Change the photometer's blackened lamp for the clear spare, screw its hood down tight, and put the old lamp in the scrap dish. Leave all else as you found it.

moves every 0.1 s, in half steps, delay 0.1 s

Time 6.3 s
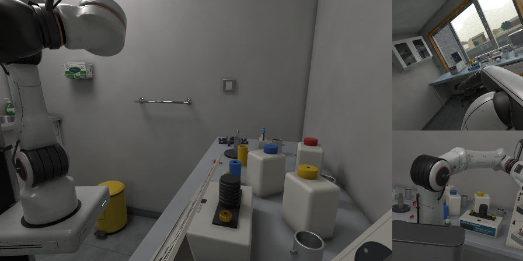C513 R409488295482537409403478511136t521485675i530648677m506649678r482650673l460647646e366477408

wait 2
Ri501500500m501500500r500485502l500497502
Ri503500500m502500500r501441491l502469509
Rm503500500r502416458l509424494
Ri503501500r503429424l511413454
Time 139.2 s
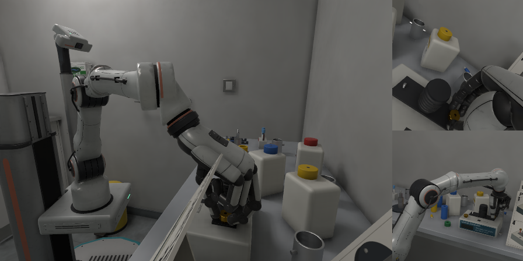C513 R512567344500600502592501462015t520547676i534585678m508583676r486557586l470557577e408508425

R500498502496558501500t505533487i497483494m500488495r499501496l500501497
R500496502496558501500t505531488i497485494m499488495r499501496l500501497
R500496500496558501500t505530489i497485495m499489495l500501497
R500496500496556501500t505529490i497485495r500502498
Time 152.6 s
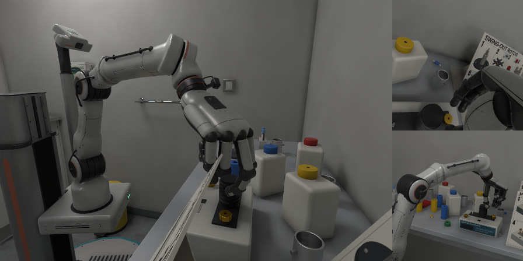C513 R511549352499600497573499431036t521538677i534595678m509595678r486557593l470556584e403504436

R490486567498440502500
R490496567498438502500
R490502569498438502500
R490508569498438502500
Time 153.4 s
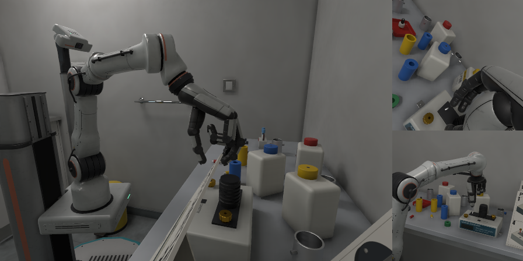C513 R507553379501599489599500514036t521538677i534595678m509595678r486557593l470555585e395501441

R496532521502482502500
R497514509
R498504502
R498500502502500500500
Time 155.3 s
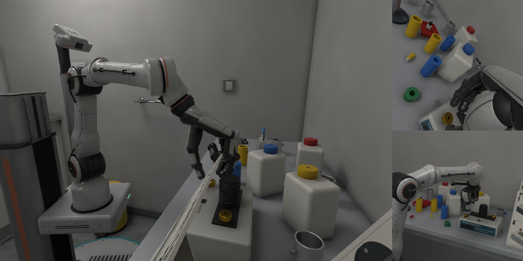C513 R507565383502599490597501525036t521538677i534595678m509595678r486557593l470555585e395501441

R498516500
R498508502
hold
hold
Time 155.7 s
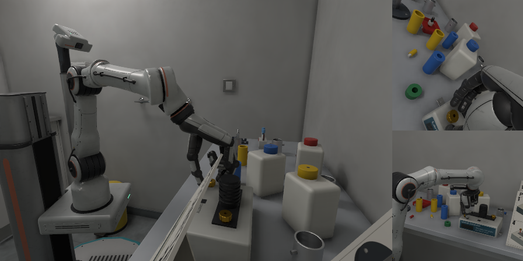C513 R507568383502599489597500525036t521538677i534595678m509595678r486557593l470555585e394501442

R498498500
Rt500503500i500497500m500498500
Rt500506500i500494500m500495500
hold
Rt500505500i500494500m500495500
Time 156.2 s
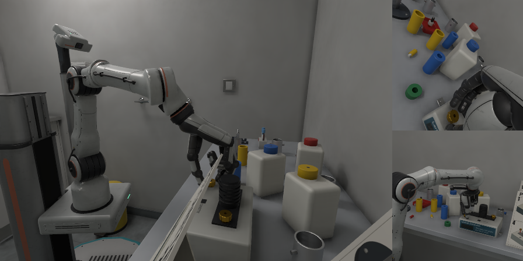C513 R507568383502599489597500525028t521542677i534591678m509592678r486557593l470555585e394501442

Rt500505500i500494500m500495500
Rt500505500i500494500m500495500
Rt500500499i500499500m500495500
Rt500500499m500495500
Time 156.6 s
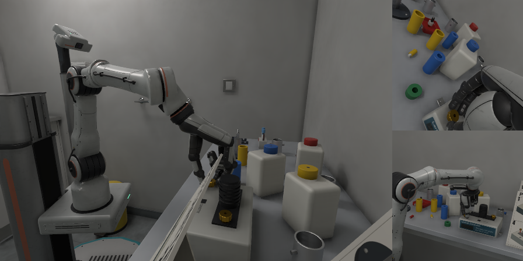C513 R507568383502599489597500525020t521545677i534587679m509586678r486557593l470555585e394501442

Rt501506498i499495498m500499499
Rt501514497i499492498m500498498r500500497l501501497
R498498500t502518496i499491498m500496498r500500496l501501496
R498488500m500495498r500500496
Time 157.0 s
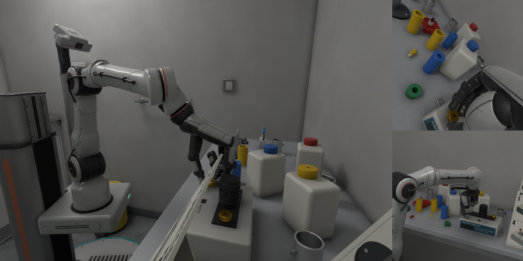C513 R507568383502599489597500525018t521546676i534586679m509585678r486557592l470556583e394501442

R500478500t502514496i498490497r500500496l501501496
R506470497m500493497r500500496
R511468494r499500496l501501497
R525478483r499501496l500501497
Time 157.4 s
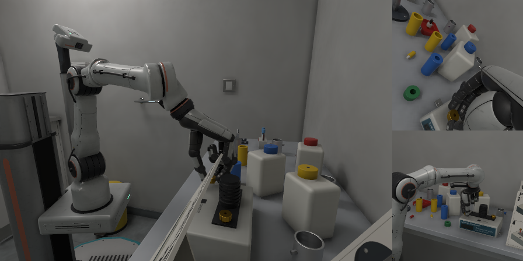C513 R508564383503599489597500525017t521547677i534586679m509585678r486557587l470557578e395501441

R540490474
R548498471t502516496i498490497r500501496l500501497
R546500471t502518495i498489496m499493497r500501496l500501497
R535498477t503520494i498488496m499492496l500501497
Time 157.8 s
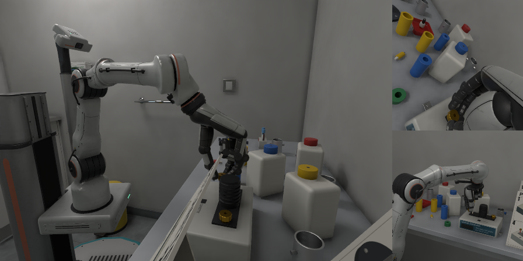C513 R517562377502599490597501525017t521547677i534586679m509585678r486558583l469558575e405505433

R520498486r500502498
R507498495500500498500m500492497
Rr499502499
hold
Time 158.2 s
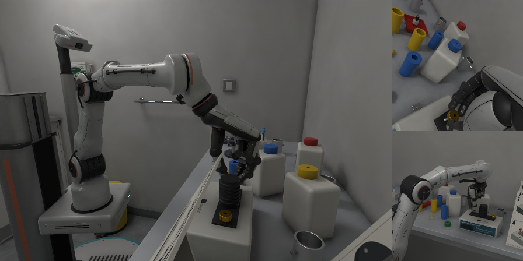C513 R521562374502599490597501525016t521547677i535585679m509584677r486560580l469559573e408506431

R498496500
hold
R498504500
R498510498
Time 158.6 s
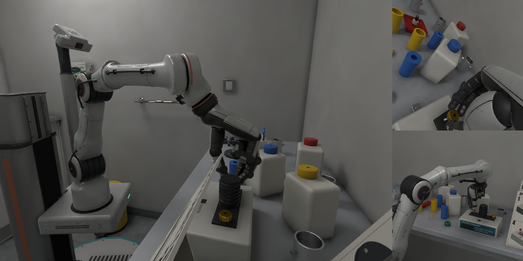C513 R521562374502599490597500525017t521547677i535585679m509584677r485560580l469559572e408506431

R496510499500506498500
R496508501500510498500
R498506502500510498500
R498508502500510500500
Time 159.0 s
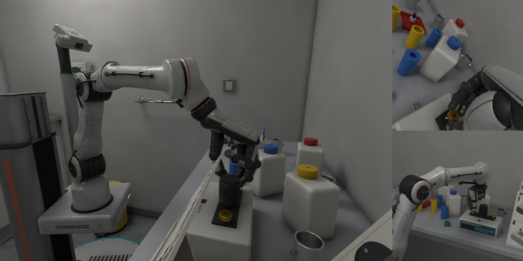C513 R521564374503599490598500521016t521547677i535585679m509584677r485560580l469559572e407506432

R498512502500510500500
R498514502500508500500
R498514502500506500500
hold
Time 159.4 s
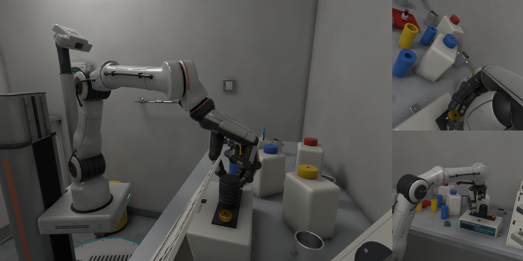C513 R521564374503599489599499514016t520547676i535585678m509585677r485560580l469559572e405505434

hold
Rt506520494
R500514502500498502500
R500514502500492502500
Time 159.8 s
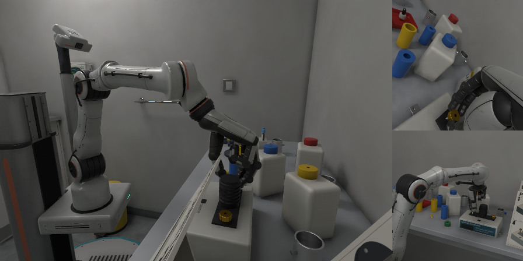C513 R521564374503599489599498514016t520547677i535585678m509584677r485560580l469559572e405505434

R499514504500490500500
R497514505502504500500
R496514503502518502500
R496514503500510502500
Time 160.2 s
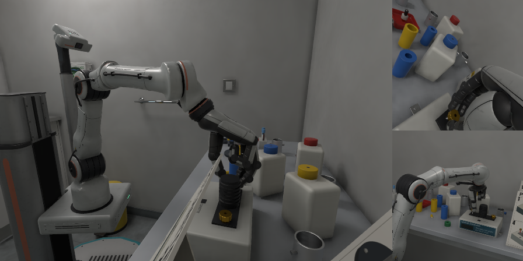C513 R521564374503599489599498511016t520547677i535585678m509584677r485560580l469559572e404504435

R496514501500494502500
R498514498500486502500
R500514498500488502500
R500514498502504502500
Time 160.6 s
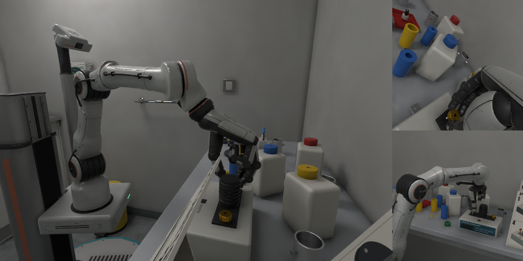C513 R521564374504599489599498517016t521547677i535585678m509584677r485560580l469559572e405505434

R502512500502518502500
R502512502500510502500
R501514504498494500500
hold
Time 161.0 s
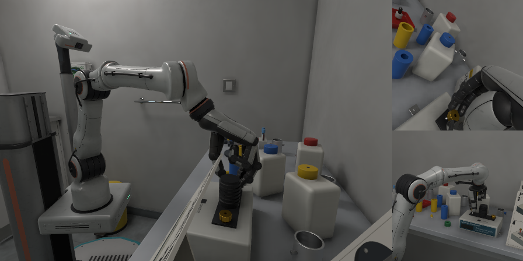C513 R521564374503599489599498511016t521546677i535585678m509584677r485560580l469559572e405504434

R498512502500496502500
hold
R498514500
hold
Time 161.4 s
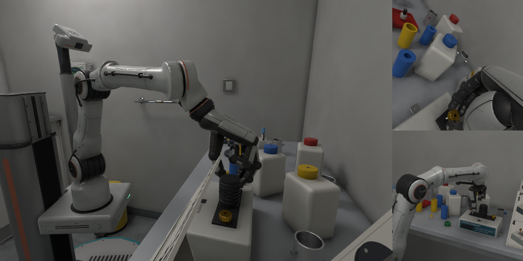C513 R521564374503599489599498514016t521547677i535585678m509584677r485560580l469559572e405505434

hold
R500514502
R502514502
R503512504500494502500
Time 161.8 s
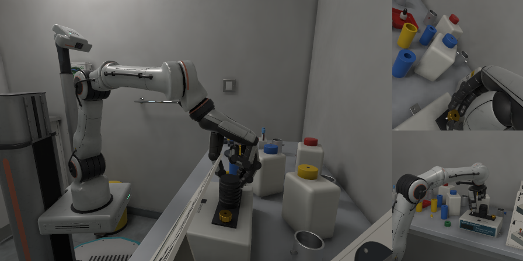C513 R521564374503599489599499514016t521546677i535584678m509584677r485560580l469559572e405505434

R499512506500490500500
R497514505502504500500
R494512503502518502500
R494512501500510502500
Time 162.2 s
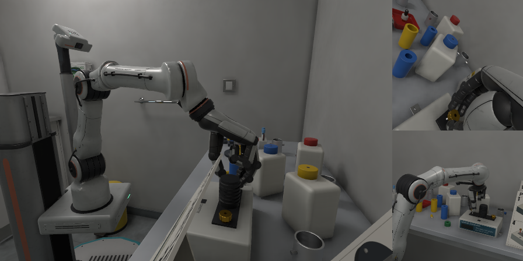C513 R521564374503599489599498513016t521547676i535585678m509584677r485560580l469559572e405505434

R496510499500494500500t505520494i497488496
R497498496500486500500
R499498496500488500500
R501498496500504500500
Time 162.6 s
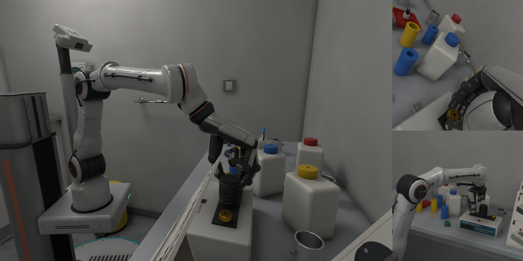C513 R520566374503599490599499517016t524547677i535586679m509583677r485560580l469559572e405505434

R504498497500518500500
R504498501498510500500t500520494i497486495
R503498504498496498500
R500498502
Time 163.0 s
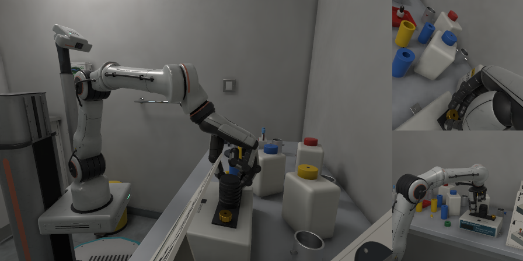C513 R521566374502599490599499512016t525546677i534585678m509582677r485560580l469559572e405505434

R498498500500498500500
R498498500t499520494i497487496m500496497
Rt499517495i497489497m500497498r500501499
Rt498514496i498490497m500498499
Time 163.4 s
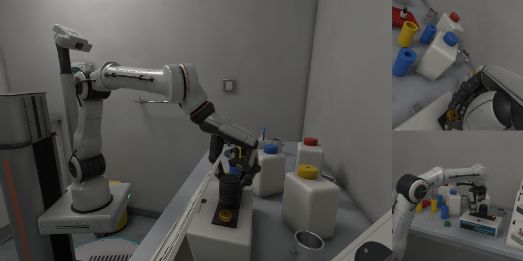C513 R521566374502599490599499513016t524546677i534586679m509583677r485560579l469559572e405505434

Rt499516495i498489496m500496498
Rt499513496i498491497m500497498
R498498500500502500500t500504499i499497499m500499499
R498498500500504498500t501500500i500501500m500501500
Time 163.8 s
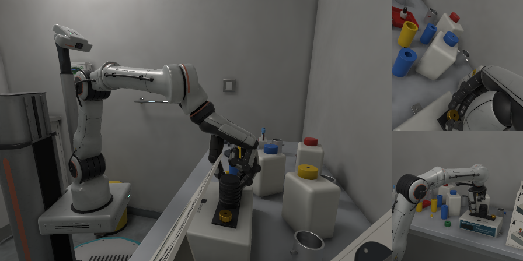C513 R521566374502599490599499512017t523546677i534586678m509584677r486561579l469559572e405505434

R498498500500500498500t501499500i500501500m500501500
R500498502500496500500t500498500i500502500m500502500
R511500502t500498500i499502500m500502500
R521498506t500497500i499503500m500503500
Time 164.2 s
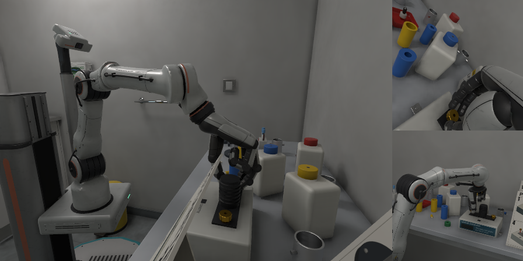C513 R521566374503599490599499513022t524543677i534588679m509585677r486561579l469559572e405505434

R521500513
R514500520
R514500524t501509498
R520500521500500498500t502512498
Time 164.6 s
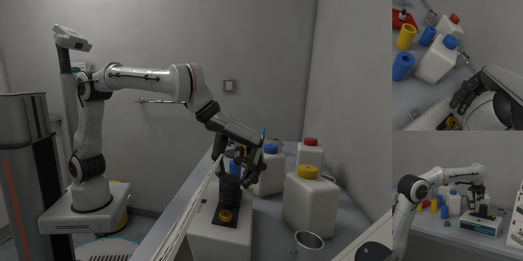C513 R525566377502599490599499513037t523531678i534591679m509588677r486561579l469559572e407505434

R526500511t501515497
R531500501t499518497l499500500
R526500485t496518496r501500500
R518500474t493511497
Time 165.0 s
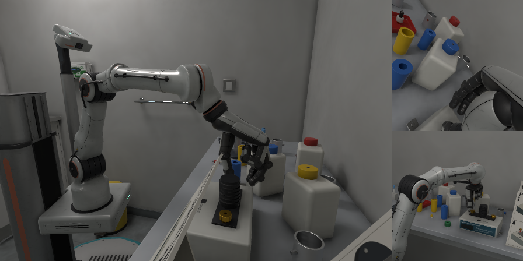C513 R530566378502599490599499513022t530546676i534591679m509588677r486561579l468559572e411507432

R505500469t492505499
R493500473t497496501i500501500r499499502l501499501
R482498481t500492502
R474498489t501490503
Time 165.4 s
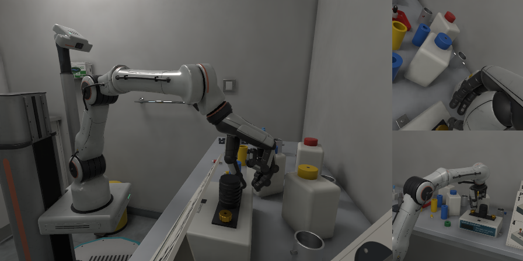C513 R531566372503599490599499513017t522551674i534591679m509588677r486560580l468559573e413508430

R471500499t501488503
R472500511t503485504
R479502520t505484504
R487502527t509486503
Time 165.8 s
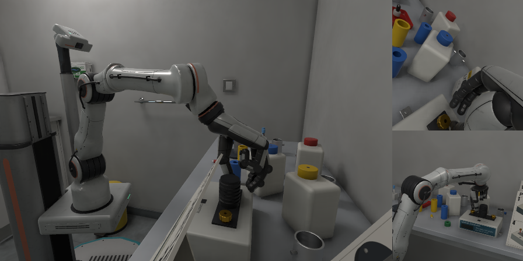C513 R525566372503599489599498513029t516540677i534592679m509588677r486560581l468558573e409506432

R495502529t511494502
R501500528t510501500
R509498525t508507499
R516498521t505510498
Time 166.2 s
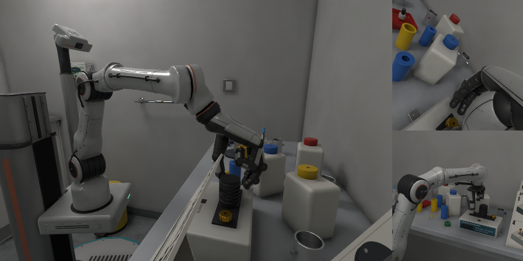C513 R525566377503599490599498514039t526530679i534592679m509588677r486560581l468558573e407505434

R522498510t501511498
R527498501t498512498
R524498487t495512498
R516500477t493509498
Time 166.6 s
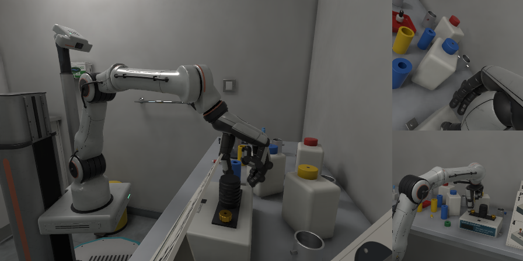C513 R530566378503599490599499513028t532540677i534592679m509588677r486560581l468558573e410506433

R505500469t490506499
R490498469t490501500
R480498477t492496501
R473500487t495493502
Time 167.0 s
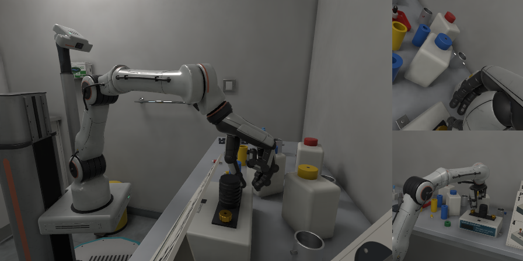C513 R530566372503599490599498513016t521552674i534592679m509588677r486560581l468558573e412508430

R471500499t498490502
R473500509t501488503
R481500520t504488503
R488502525t507490502
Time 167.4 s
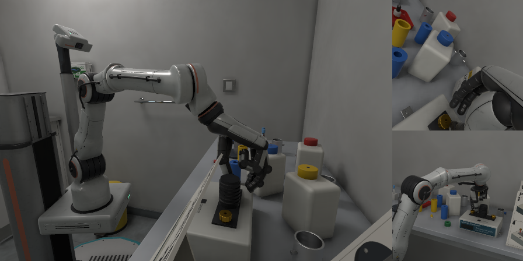C513 R525566372503599489599498513026t515542676i534592679m509588677r486560581l468558573e408506432

R495502527t510494502
R501502528t512500501
R509500527t512505500
R516500523t509511499
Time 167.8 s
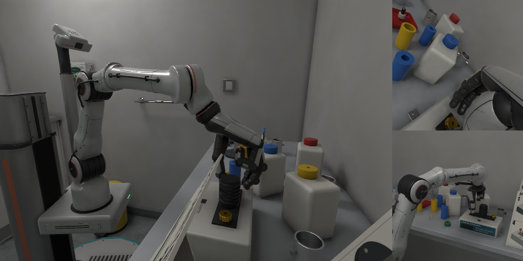C513 R525566377503599489599499513039t524529679i534592679m509588677r486560581l468558573e407505434

R523500514t505514498
R527498501t501516497
R526498487t497514497
R518498476t494510497
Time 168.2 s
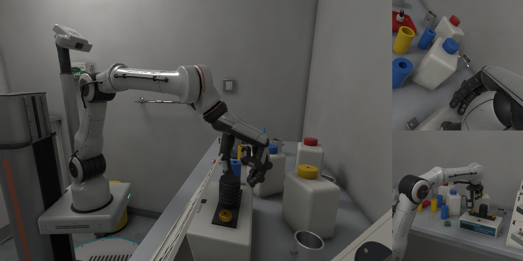C513 R530567378503599490599499513024t532544676i534592679m509588677r486560581l468558573e411507432

R505498471t492504499
R491500471t493500500
R480500479t495497501
R474500489t496493502
